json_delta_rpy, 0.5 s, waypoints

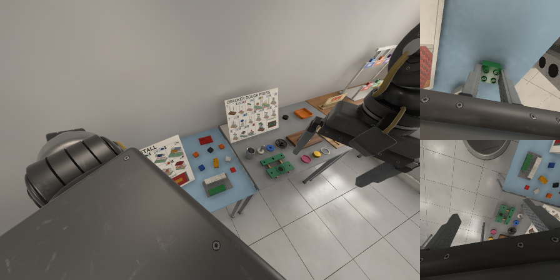R 383 -51 550, 0 0 -100, 0 100 0, 110. L -14 383 20, 0 -1 -100, -20 -98 1, 31. Base. Camera 110 48 806, 50 40 -77, 62 -78 0

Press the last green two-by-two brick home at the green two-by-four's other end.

{"right": {"position": {"x": 0.1, "y": 0.4, "z": 0.1}}, "left": {"position": {"x": 39.4, "y": -19.0, "z": 43.9}, "rotation": {"roll": 0.3, "pitch": -0.3, "yaw": -2.3}, "grip": 0.15}, "base": {"forward": 0.1, "left": 0.1, "turn_left": 0.0}}
